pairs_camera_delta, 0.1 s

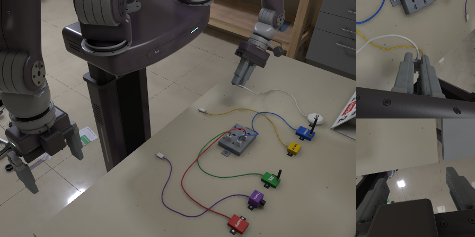R -239 96 628, 0 75 67, -63 52 -58, 94. L 195 -118 1048, -42 89 19, -82 -29 -50, 13. Base. Camera 717, 0 -75 -66

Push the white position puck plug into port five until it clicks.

R: position x=+0 y=+0 z=+0 | L: position x=-3 y=+22 z=-30 rotation rx=-15.1 ry=+6.6 rz=+5.3 grip=-13 | base forward=+0 left=+0 turn_left=+0.0
